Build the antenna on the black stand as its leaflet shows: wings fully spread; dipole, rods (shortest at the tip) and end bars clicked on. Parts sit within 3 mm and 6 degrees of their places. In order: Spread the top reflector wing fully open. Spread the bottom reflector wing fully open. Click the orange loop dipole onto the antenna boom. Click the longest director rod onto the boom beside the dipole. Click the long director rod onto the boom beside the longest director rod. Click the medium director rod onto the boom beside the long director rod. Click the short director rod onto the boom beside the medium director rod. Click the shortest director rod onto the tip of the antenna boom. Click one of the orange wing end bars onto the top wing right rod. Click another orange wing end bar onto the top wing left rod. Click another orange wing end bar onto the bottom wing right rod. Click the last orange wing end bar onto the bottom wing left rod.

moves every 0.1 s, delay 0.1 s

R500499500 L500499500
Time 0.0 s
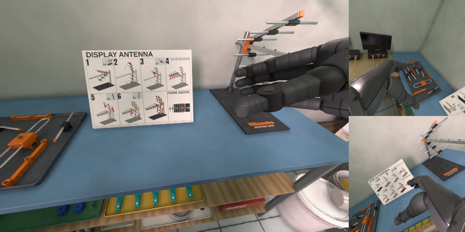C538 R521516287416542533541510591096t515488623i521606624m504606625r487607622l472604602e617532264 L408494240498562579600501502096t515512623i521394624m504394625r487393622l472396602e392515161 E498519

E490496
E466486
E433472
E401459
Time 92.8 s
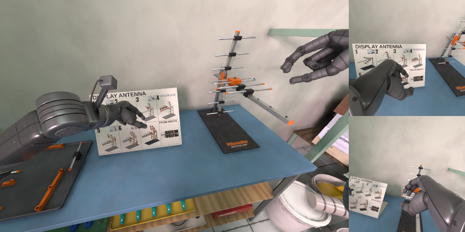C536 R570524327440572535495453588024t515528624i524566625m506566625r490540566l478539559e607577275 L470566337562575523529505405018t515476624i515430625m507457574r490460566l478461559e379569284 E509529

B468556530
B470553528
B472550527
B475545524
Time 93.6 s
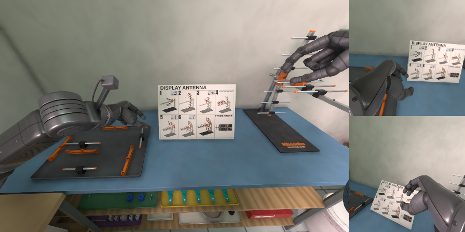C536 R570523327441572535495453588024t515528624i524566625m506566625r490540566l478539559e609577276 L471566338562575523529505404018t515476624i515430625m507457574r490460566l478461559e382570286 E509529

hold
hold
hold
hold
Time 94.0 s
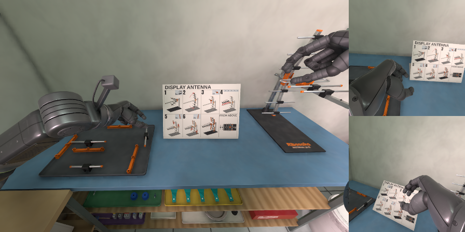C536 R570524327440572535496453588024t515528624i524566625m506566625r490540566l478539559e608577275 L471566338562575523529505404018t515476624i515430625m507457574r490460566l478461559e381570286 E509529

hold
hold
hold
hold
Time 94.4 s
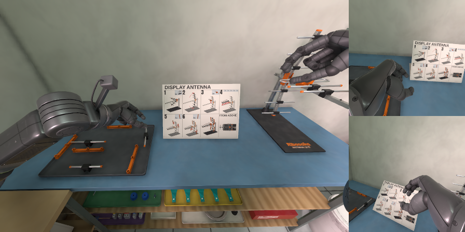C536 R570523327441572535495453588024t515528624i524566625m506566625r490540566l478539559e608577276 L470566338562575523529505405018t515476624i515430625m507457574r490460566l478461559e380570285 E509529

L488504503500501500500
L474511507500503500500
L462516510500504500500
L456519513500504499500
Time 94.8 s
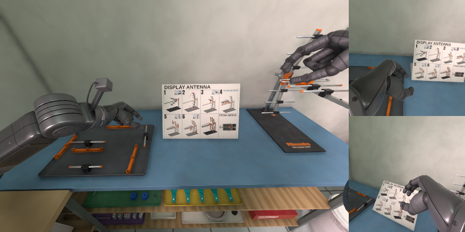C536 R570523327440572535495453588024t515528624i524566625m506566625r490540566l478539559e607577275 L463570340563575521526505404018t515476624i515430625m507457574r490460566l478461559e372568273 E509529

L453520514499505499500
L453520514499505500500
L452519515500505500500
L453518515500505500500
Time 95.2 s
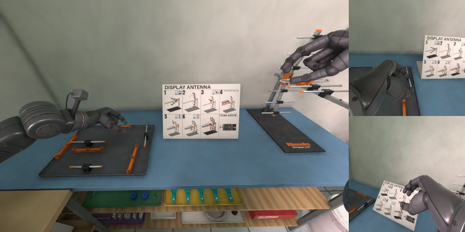C536 R570523327440572535495453588024t515528624i524566625m506566625r490540566l478539559e608577276 L445578346564575516520503402018t515476624i515430625m507457574r490460566l478461559e365562259 E509529

L452517515500504500500
L451516515500504500500
L451514514499505500500
L452512514499505501500
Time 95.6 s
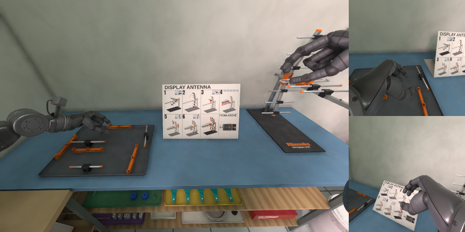C536 R570523327440572535495453588024t515528624i524566625m506566625r490540566l478539559e608577276 L424586353566575511513503401018t515476624i515430625m507457574r490460566l478461559e363556251 E509529

L451511515499505501500
L451510516499505501500
L451510516500505501500
L452513515500504502500
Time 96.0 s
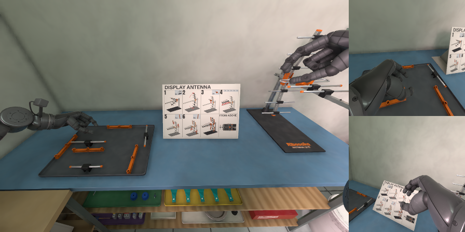C536 R570523327441572535495453588024t515528624i524566625m506566625r490540566l478539559e608577276 L402592360566575504506501400018t515476624i515430625m507457574r490460566l478461559e364561255 E509529

L456521513499504502500e511517527
R501499498 L463529511499503501500e513517528
L478528506500502501500
L492525501
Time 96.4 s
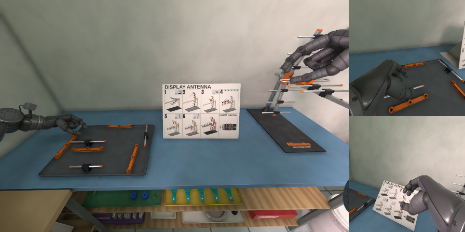C536 R570523327441572535495453588024t515528624i524566625m506566625r490540566l478539559e608577276 L383601366566576500500500400018t515476624i515430625m507457574r490460566l478461559e369569267 E509529

L499514499
L500503499
hold
hold
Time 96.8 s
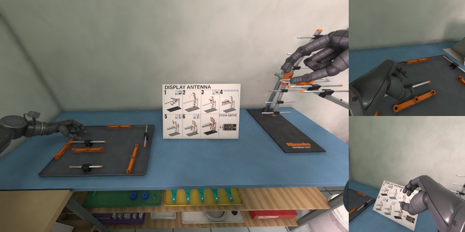C536 R570523327441572535495453588024t515528624i524566625m506566625r490540566l478539559e608577276 L381608366565576499499500400018t515476624i515430625m507457574r490460566l478461559e371572269 E509529

hold
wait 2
L502497499
hold
hold
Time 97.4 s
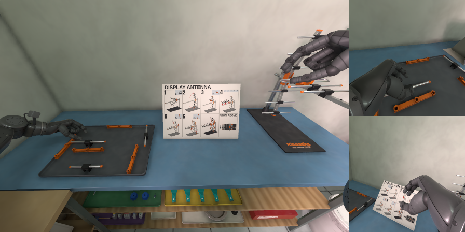C536 R570523327441572535495453588024t515528624i524566625m506566625r490540566l478539559e608577275 L381608366565576499499500400018t515476624i515430625m507457574r490460566l478461559e371572269 E509529

hold
L501508499
L501517498
L501520498
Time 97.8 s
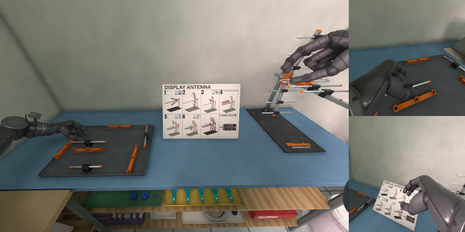C536 R570523327440572535495453588024t515528624i524566625m506566625r490540566l478539559e608577276 L381611366565576499499500400018t515476624i515430625m507457574r490460566l478461559e371573269 E509529

L501518499500499501500t500498500i500502500
L502515499t500495500i500505500
L502511499
L501505499t500496500i500505500
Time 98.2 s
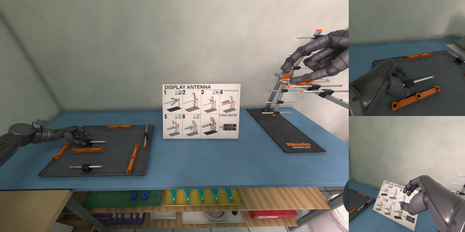C536 R570523327440572535495453588024t515528624i524566625m506566625r490540566l478539559e608577276 L381620366564577500500500400012t515472624i515434625m507457574r490460566l478461559e372576269 E509529

Lt500496500i500504500
Lt500498499i500503499
Lt500493498i501507498m500500498r500500498l501500499
Lt501488496i502512496m500500497r500500497l501500497
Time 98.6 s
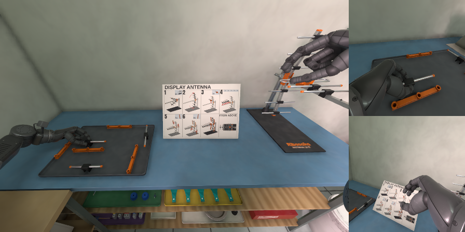C536 R570523327440572535495453588024t515528624i524566625m506566625r490540566l478539559e608577276 L381620366564577500500500400009t515471624i515436625m507457574r490460566l479461559e372577269 E509529

L501497499t501487496i502513496m500500497
L500485499m500500497r500500497l500500498
L502471498t501488497m500500497r500500497l500500498
L510460496501500500500m500500497r500500497l500500498
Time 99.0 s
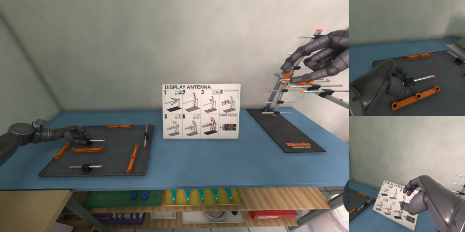C536 R570523327441572535495453588024t515528624i524566625m506566625r490540566l478539559e608577275 L381616366564577500500500400007t515469624i515437625m507457570r490460562l479460556e372576268 E509529

L520458493m500500497r500500497l501499498
L533464490m500500497r500500497l500499498
L543473487500500499500
L548478485500499499500m500500497r499499498l500500498
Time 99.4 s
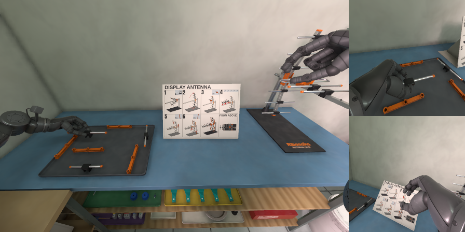C536 R570523327440572535495453588024t515528624i524566625m506566625r490540566l478539559e608577276 L392600363564577500500500400007t515469624i515437625m507456566r491460559l479459553e368568262 E509529

L548479485501499499500
L548479485
L549479485m500499499r500499499l500499499
L549478486
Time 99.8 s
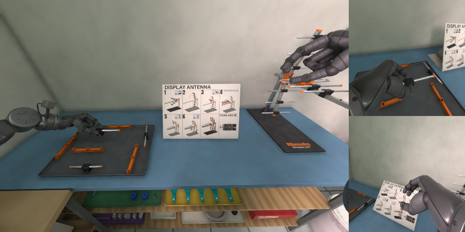C536 R570523327440572535495453588024t515528624i524566625m506566625r490540566l478539559e608577276 L416591356565576501501501400007t515469624i515437625m507456564r490459557l478459551e364561256 E509529

L548478486501500499500
L548479486r500498499
L549479485e503503511
L548479485500499499500e505506515
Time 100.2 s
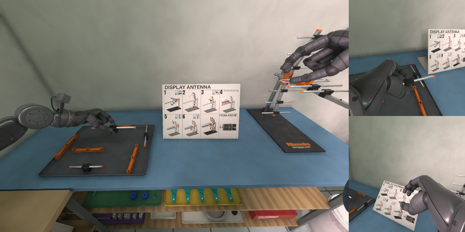C536 R570523327441572535495453588024t515528624i524566625m506566625r490540566l478539559e608577276 L437582350565576502501502400008t515469624i515437625m507455563r490457556l478459551e365562258 E509529

L547478486e508510521
L548480485
L549479485
L548479486501500499500
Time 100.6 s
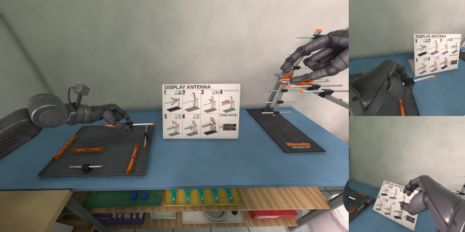C536 R570523327441572535495453588024t515528624i524566625m506566625r490540566l478539559e608577276 L458573344565576503502502400008t515469624i515437625m507455563r490457556l478459551e370567270 E509529

L546479486
L538483488
L528488491
L514493494
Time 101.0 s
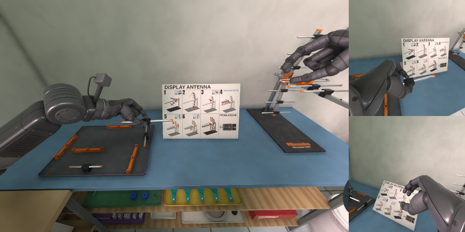C536 R570523327440572535495453588024t515528624i524566625m506566625r490540566l478539559e608577275 L473567340566575504502503400008t515469624i515437625m507455563r490457556l478459551e377569281 E509529

L504497497
hold
hold
L500499499500499500500
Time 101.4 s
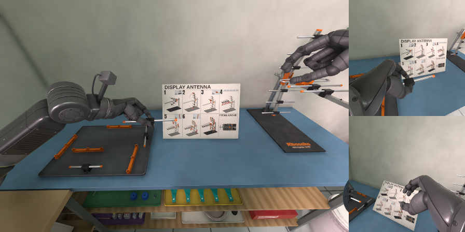C536 R570523327440572535495453588024t515528624i524566625m506566625r490540566l478539559e608577276 L475566339566575503502503400008t515469624i515437625m507455563r490457556l478459551e380569285 E509529

hold
B500498500
B502492501
B504483502
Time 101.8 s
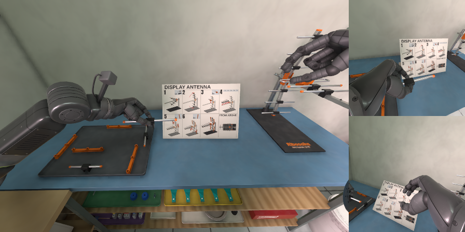C536 R570523327441572535495453588024t515528624i524566625m506566625r490540566l478539559e608577275 L475566339566575504503503400008t515469624i515437625m507455563r490457556l478459551e380569285 E509529

B506474502
B508466503
B510458504
B511452504
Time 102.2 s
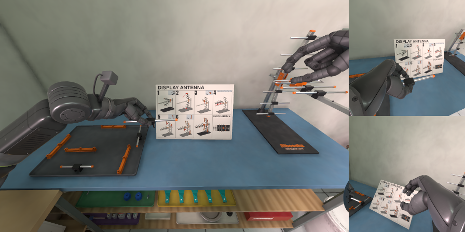C536 R571523327441572535495453588024t515528624i524566625m506566625r490540566l478539559e606577275 L476566339566575504503503400008t515469624i515437625m507455563r490457556l478459551e379569285 E509529

B512446504
B513442505
B515437506
B515435506
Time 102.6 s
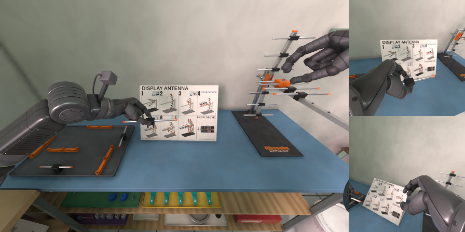C536 R570523327441572535495453588024t515528624i524566625m506566625r490540566l478539559e608577276 L475566339566575504503503400008t515469624i515437625m507455563r490457556l478459551e381569285 E509529

B515434506
L499499499 B516433506
B516434506
B515437506
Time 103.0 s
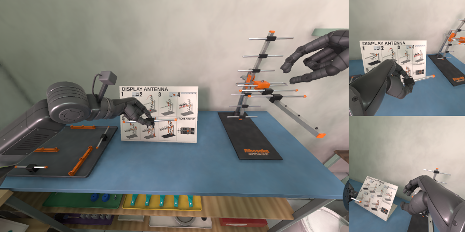C536 R570523327441572535495453588024t515528624i524566625m506566625r490540566l478539559e604577275 L475566339566575504503503400008t515469624i515437625m507455563r490457556l478459551e376569285 E509529

B513441505
B513443505
B511450504
B510456504
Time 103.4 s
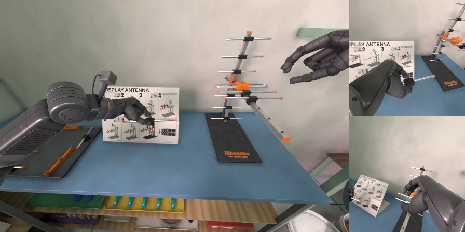C536 R570523327440572535495453588024t515528624i524566625m506566625r490540566l478539559e604577275 L475566339566575504503503400008t515469624i515437625m507455563r490457556l478459551e376569285 E509529

B509463503
B507471503
B504480502
B502489501
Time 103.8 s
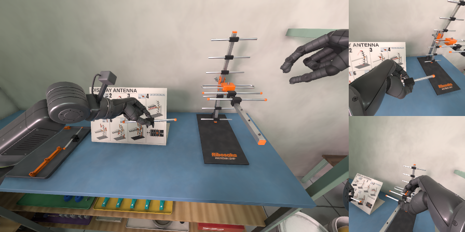C536 R569524327440572535495453588024t515528624i524566625m506566625r490540566l478539559e606576275 L474566339566575504503503400008t515469624i515437625m507455563r490457556l478459551e378569284 E509529

hold
hold
hold
Lt502487496
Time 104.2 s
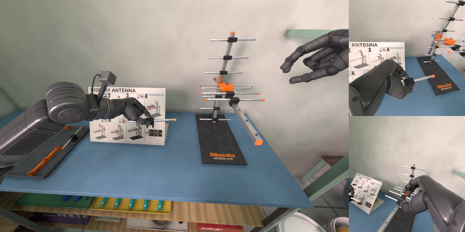C536 R570523327441572535495453588024t515528624i524566625m506566625r490540566l478539559e608577276 L475566339566575504503503400008t515469624i515437625m507455563r490457556l478459551e380569285 E509529

hold
hold
hold
hold
L506487500
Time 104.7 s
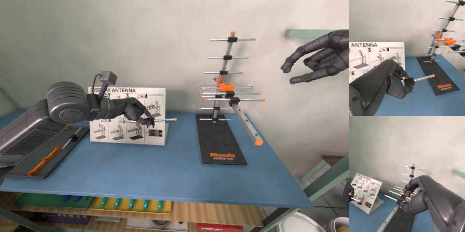C536 R570523327440572535495453588024t515528624i524566625m506566625r490540566l478539559e608577276 L475566339566575504503503400007t516469624i515437625m507455563r490457556l478459551e380569285 E509529

L513473501501500499500
L522463502
L530459502501500499500
L537461501
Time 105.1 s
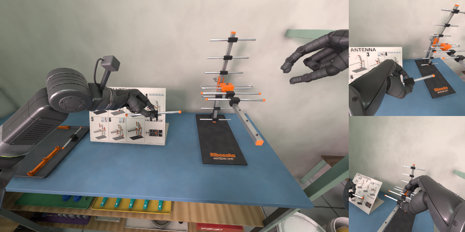C536 R570523327441572535495453588024t515528624i524566625m506566625r490540566l478539559e608577276 L482554340567574504503503400007t516469624i515437625m507455563r490457556l478459551e391564296 E509529

L542467500500501500500
L547474500
L550480500500501500500e546479524
L553486499499502500500e547481520
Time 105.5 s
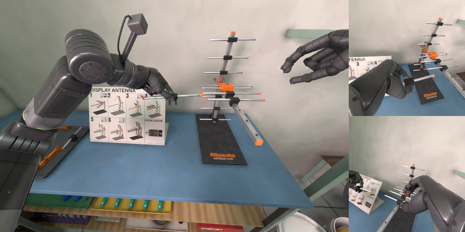C536 R570523327440572535495453588024t515528624i524566625m506566625r490540566l478539559e608577275 L498542341567574504502503400007t516469624i515437625m507455563r490457556l478459551e405557307 E509529

L552492499499502500500e545483515
L553496499499502501500e546487512
L553497499498502501500
L553499498498502500500
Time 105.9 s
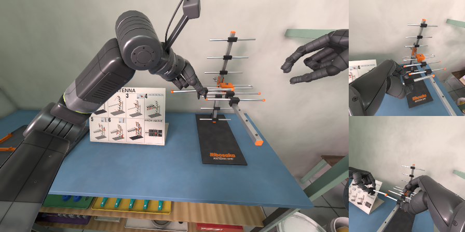C536 R570523327440572535495453588024t515528624i524566625m506566625r490540566l478539559e607577275 L525539341566575499498501400007t516469624i515437625m507455563r490457556l478459551e431549315 E509529

L551501498499502500500
L550507499499502500500
L544514499499501500500
L528521499499501500500e520506500
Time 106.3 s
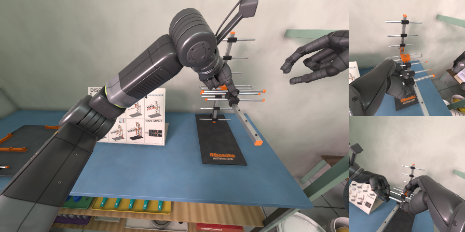C536 R570524327440572535495453588024t515528624i524566625m506566625r490540566l478539559e607577275 L547541340565576495495498400007t516469624i515437625m507455563r490457556l478459551e450547315 E509529

L510522499
L500514500
hold
hold
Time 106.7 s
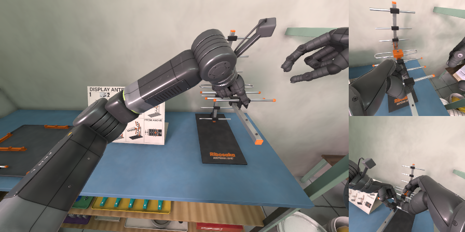C536 R569523326440572535495453588024t515528624i524566625m506566625r490540566l478539559e607576275 L553548340565576494494497400007t516469624i515437625m507455563r490457556l478459551e451549315 E509529

hold
hold
L498499499
L497502501t502478493i504522492m500500501r500500501l500500501
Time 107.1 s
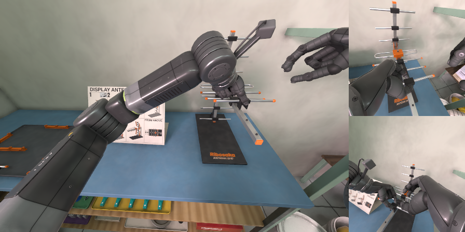C536 R570523326440572535495453588024t515528624i524566625m506566625r490540566l478539559e607576275 L553548340565576494494497400007t516469624i515437625m507455563r490457556l478459551e450549315 E509529

L497507504t504466484i507533483
L498510504t504464483i507535482
L499510501m500500499r500500499
L499508499t504466484l500500499
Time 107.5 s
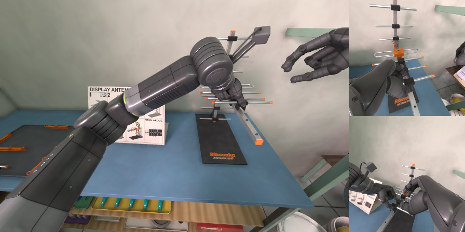C536 R570523326440572535495453588024t515528624i524566625m506566625r490540566l478539559e607576275 L552551341565576494494497400006t516468624i515438625m507456564r490457557l478458552e450552315 E509529

L499506499t503469486i506532485
L499505499t505460479i508539477
L499505499t506458477i509541475
L498505499t507457476
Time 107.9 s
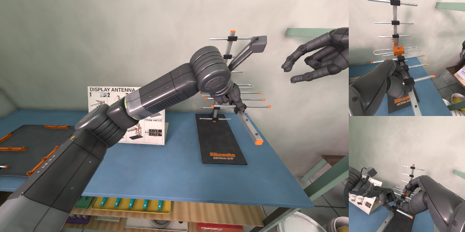C536 R570523326440572535495453588024t515528624i524566625m506566625r490540566l478539559e607576275 L553554341565576494494497400006t515468624i516438625m507456563r490457556l478458551e449554316 E509529

L498507499
L499510500
L499513500
L499516500
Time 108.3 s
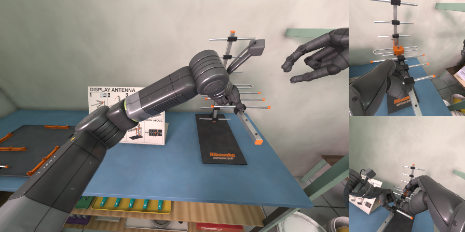C536 R570523327440572535495453588024t515528624i524566625m506566625r490540566l478539559e607576276 L553555342566575495494498400005t517467623i516438625m507456563r490457556l478458551e449556316 E509529

L499518500
L500515501
L500508501498499502500
L500501501
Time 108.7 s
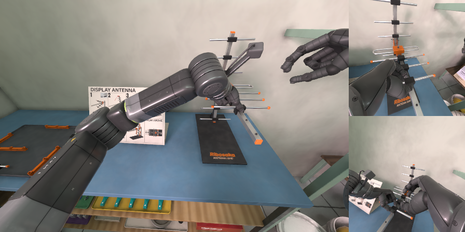C536 R570523327440572535495453588024t515528624i524566625m506566625r490540566l478539559e607577276 L553556342565576495493499400005t518467623i516437625m507456563r490457556l478458550e449556317 E509529

L500496500
L499494500
hold
L498495500
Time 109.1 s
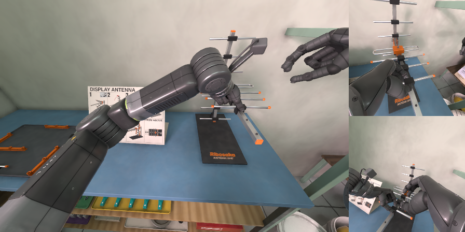C536 R570523327440572535495453588024t515528624i524566625m506566625r490540566l478539559e607576276 L553555341564577494494497400006t516467623i515438625m507456563r490457556l478458551e450554316 E509529

hold
hold
L498497500t503477491i504524491
L498499500t501500500i500501500
Lt500501500i500499500
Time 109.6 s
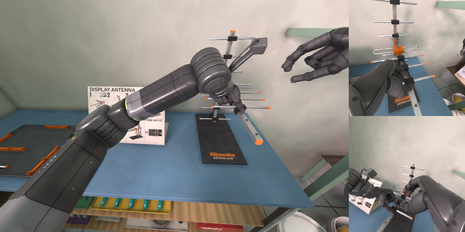C536 R570523326440572535495453588024t515528624i524566625m506566625r490540566l478539559e607576276 L553555341564576494494497400007t516469624i515437625m507456563r490457556l478458551e449555316 E509529

Lt500501500i500498500
Lt500501499
L499497499i500498500
L499486499t500506500i500495500m500501504r500501504l501501503
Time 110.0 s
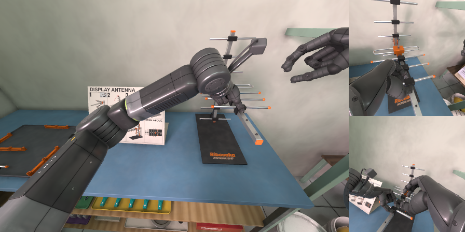C536 R570523326440572535495453588024t515528624i524566625m506566625r490540566l478539559e607576275 L553555341564576494495497400011t515472623i515435625m507456563r490457556l478458551e449554316 E509529

L496473500t500507501m500501506e502482498
L483469501499498499500t500505501i500498500m499500507r500502507l501502506e492481499
L467474502498495499500t500501500i500499500m499500506l500501503e480487500
L454486504497493499500m500500505r499500503e471498501
